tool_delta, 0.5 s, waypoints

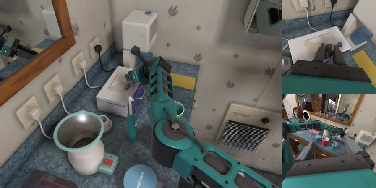R 501 237 426, -98 14 -10, -14 -35 92, 94. L -37 498 666, -48 61 62, 79 0 61, 29. Camera 630, 0 67 74, 100 0 0

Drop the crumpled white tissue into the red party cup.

R500500500 L508503452508500494494
